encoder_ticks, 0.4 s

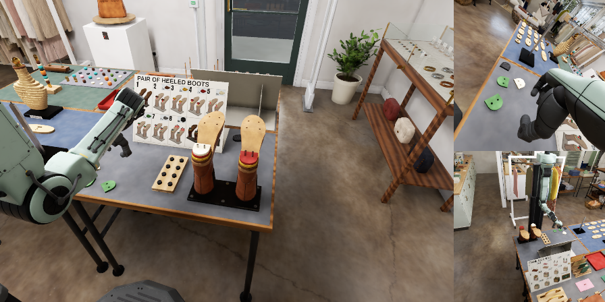R joints -1 -4 104 36 -91 -74, 436 130 118, 0 -1 -100, 19 98 -1, 33, tips 21 20 133, 21 92 135, 8 53 89, -13 49 80. Torso joints 800. Base. Camera -103 -450 714, 73 21 -65, 29 -96 1
2035,2004,3232,2453,1009,1204,33,21,20,133,21,92,135,8,53,89,-13,49,80,800,0,0,2048

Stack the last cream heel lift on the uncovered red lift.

1951,2069,3111,2470,984,1076,33,21,21,132,21,92,135,8,53,89,-13,48,79,800,0,0,2048
